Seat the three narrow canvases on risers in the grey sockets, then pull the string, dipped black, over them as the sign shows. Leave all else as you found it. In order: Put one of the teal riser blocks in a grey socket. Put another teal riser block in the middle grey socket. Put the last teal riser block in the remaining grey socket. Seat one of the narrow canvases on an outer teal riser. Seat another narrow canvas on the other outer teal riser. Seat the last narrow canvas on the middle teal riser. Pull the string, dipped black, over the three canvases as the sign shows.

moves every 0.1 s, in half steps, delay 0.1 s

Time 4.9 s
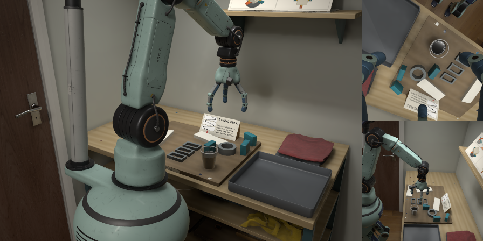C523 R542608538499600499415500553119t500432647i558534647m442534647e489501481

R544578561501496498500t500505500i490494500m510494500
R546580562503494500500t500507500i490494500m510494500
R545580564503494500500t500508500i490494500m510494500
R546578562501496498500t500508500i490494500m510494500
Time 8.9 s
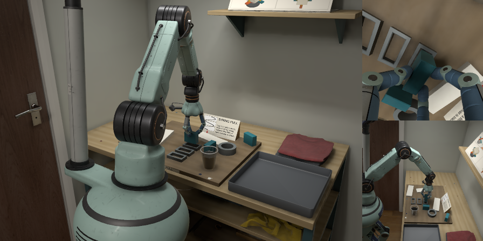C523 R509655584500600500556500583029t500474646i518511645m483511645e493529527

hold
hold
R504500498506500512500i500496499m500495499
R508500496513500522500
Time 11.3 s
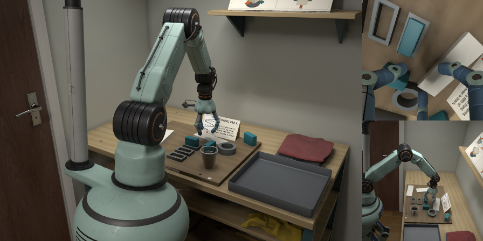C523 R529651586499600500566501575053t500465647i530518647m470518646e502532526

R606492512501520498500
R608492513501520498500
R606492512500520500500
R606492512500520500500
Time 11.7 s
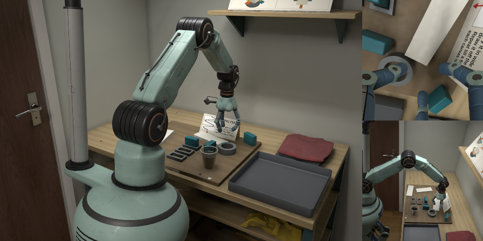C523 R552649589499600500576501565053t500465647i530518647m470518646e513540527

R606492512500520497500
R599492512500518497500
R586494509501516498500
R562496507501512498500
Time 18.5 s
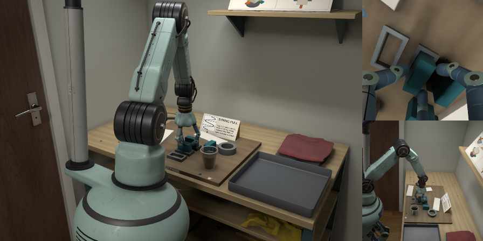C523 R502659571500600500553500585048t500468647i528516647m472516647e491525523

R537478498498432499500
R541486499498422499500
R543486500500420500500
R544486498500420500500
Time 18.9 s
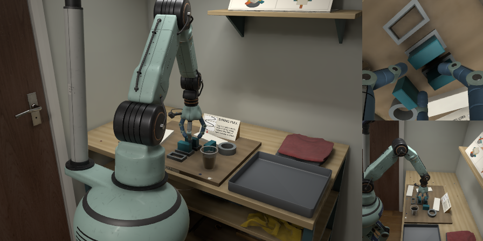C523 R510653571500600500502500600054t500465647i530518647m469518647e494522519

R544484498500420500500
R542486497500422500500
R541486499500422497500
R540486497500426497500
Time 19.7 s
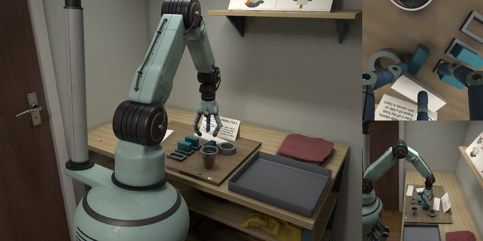C523 R526647570500600500419500558054t500465647i530518647m469518647e500522516

R498500499500500500500
hold
hold
R503520500500504500500
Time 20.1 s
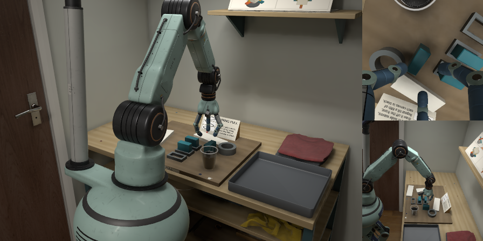C523 R526647570500600500418500558054t500465647i530518647m469518647e500521516

R503538500500508500500
R503544500500508500500
R500540500t500506500i495497500m505497500
R500538500t500512500i490494500m511494500
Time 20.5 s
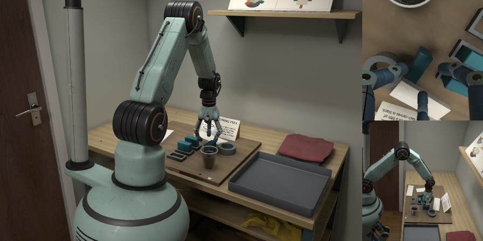C523 R526656570500600500421500561053t500466647i530517647m470518647e502526520

R500534500t500512500i490494500m511494500
R500520500t500502499i498498499m502499499
R500508500t500504498i494496497m505497497
Rt500505498i494496497m505496497
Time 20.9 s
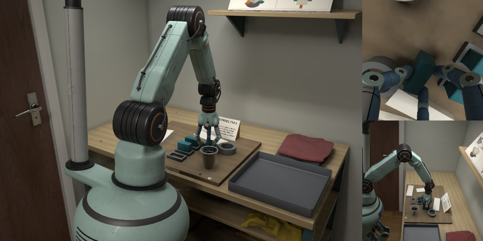C523 R526660570500600500421500561036t500474647i522513646m478514647e503529522

R500500500
Ri497497499
Rt500506498
hold
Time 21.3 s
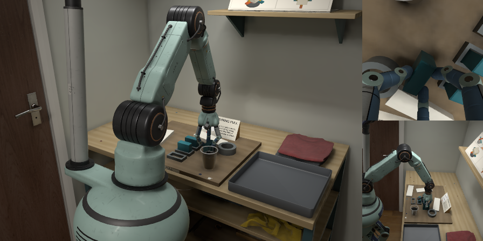C523 R526661570500600500421500561030t500475647i518512645m481512645e503529523

Ri499496500m501497500
hold
hold
R500468500
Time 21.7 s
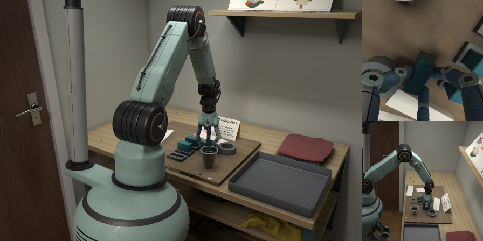C523 R526661570500600500421500561030t500475646i519512646m481512646e503529522

R498438499500504500500
R482430494500522500500
R464440488500544500500
R454462485500560500500
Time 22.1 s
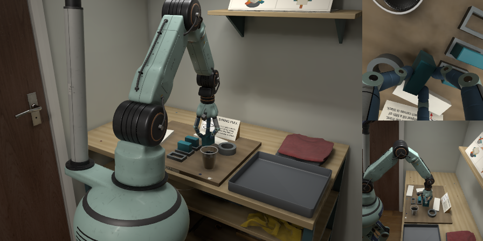C523 R524649569500600500429500570030t500475646i519512646m481512646e500522517

R446484482499568502500i499495499m501496499
R444498481499572502500
R446500482499572502500
R446498482499570502500
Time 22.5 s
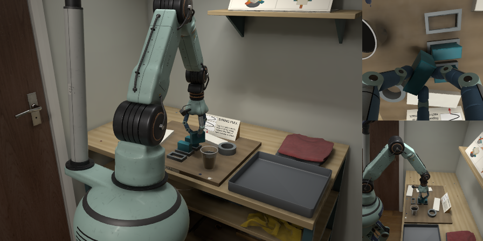C523 R512645565500600500472500596030t500475646i519512646m481512646e494517513

R446498482500570500500
R444500481500572500500m500495499
R446502482500570503500
R450514483500566503500
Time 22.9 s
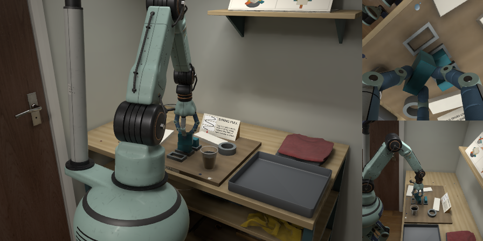C523 R500645561501600500524500597030t500475646i519511646m481512645e488514510

R456530485499558502500
R474544491500534500500
R490548497500514500500
R500532500
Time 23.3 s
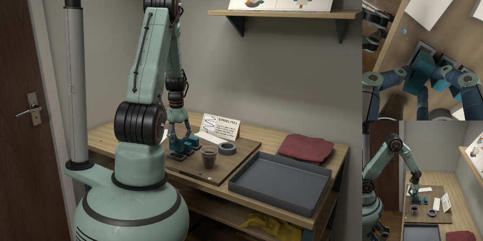C523 R493652559500600500555500584030t500474647i519511646m481511645e486515513

hold
hold
hold
R499502502493498490500
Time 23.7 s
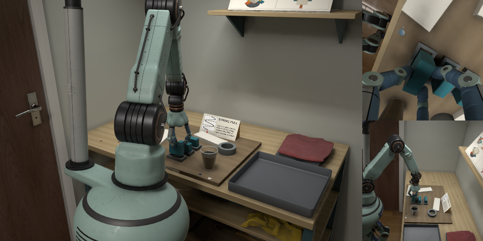C523 R493655559500600500555500583030t500474647i519511646m481511645e486517516

R498506503487498480500
R498510503489500484500
R496512502496500492500
R494510505
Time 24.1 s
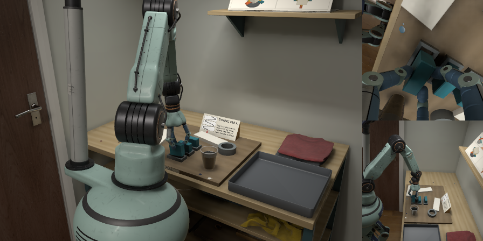C523 R493657559510599493555500584030t500474647i519511646m481511645e483519520

R491506506502500501500
R497506500506500512500
R506510495512500521500t500505498i500497499m500497500
R512514494511500516500t500502500i500499500m500499500
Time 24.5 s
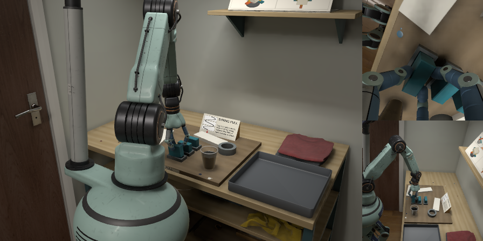C523 R492659559503600497555501584030t500474647i519511646m481511645e486520519

R508516496t500499500i501501500m499501500
R503510500502500501500t500497500i503502500m497502500
Rt500495499i505503500m495503500
Rt500494500i508504501m493503501
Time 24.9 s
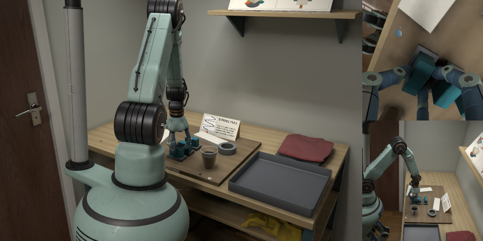C523 R493661559500600500555500584036t500471647i521513646m479513646e487521520

Rt500497500
R500498500t500496500i508503501m493504501
R496476502t500485500i515508500m485509500
R486452505t500478500i521511500m479512500
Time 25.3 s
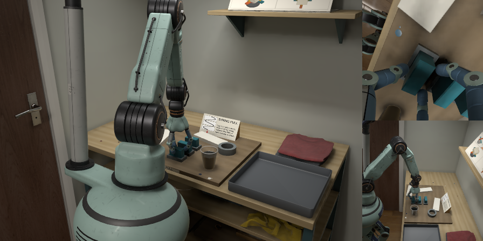C523 R493659559500600500555500584054t500464647i530517647m470517647e487519519

R458454516500504500500t500481500
R430470527500508500500
R415482536500508500500
R411486538499508502500
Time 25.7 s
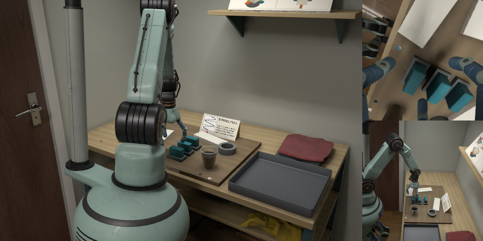C523 R482652563500600500558500582091t500446647i547527647m453527647e482516516

R411486535499510502500
R414486535500510500500
R424488531502506501500
R441492525500504503500
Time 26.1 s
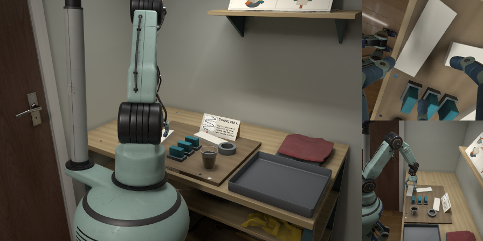C523 R464649571501600500563500578093t500445647i547527647m453527646e473517518

R468496513
R490498503500502500500
hold
hold
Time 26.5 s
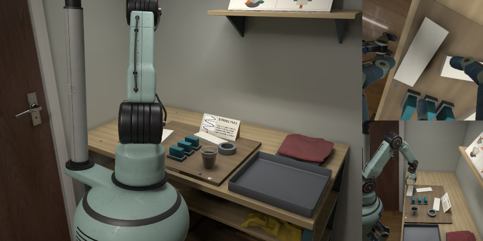C523 R458648573500600500565500576093t500445647i547527647m453527646e469518519

R502530501
R503560502
R502570504
R500566503t500506500i495497500m506497500
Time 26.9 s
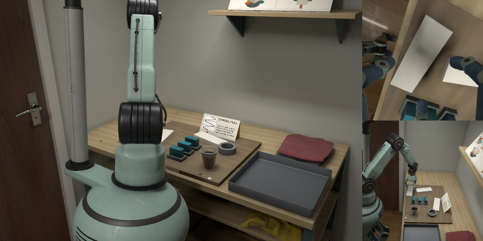C523 R458656574500600499565500576093t500445647i547527647m453527646e469522523

R500558500t500512500i490494500m511494500
R501548498t500512500i490494500
R501530498t500502500i496498500m504498500
R502510501t500504499i495497499m505497499
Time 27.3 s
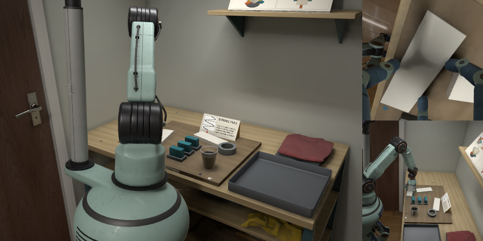C523 R458668574500600500565500576076t500453647i539524647m462524646e468530531

Rm503496499
R500500500t500507499i495496499m505496499
R500494500
R500466500
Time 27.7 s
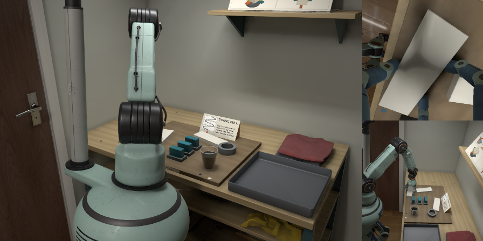C523 R458668574500600500565500576073t500453646i537523646m464523646e468530531

R504434498
R523422490500498500500
R547428481500496500500
R574458471500492500500
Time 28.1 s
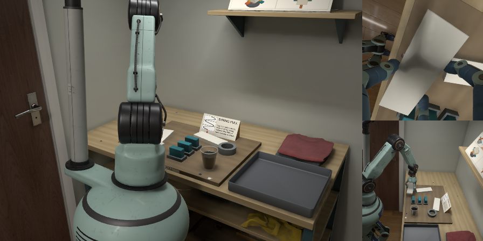C523 R463653572500600500563500577072t500453646i536523646m464523646e471520521

R591490466500490500500
R598506463500490500500
R598508463498492499500
R591506466498492499500
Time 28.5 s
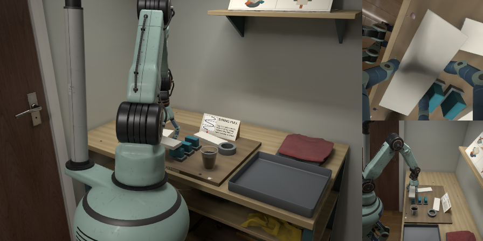C523 R484652564500600500558500582072t500453646i536523646m464523646e482517516

R574506471498492499500
R543504483
Rm502496500
R500500500
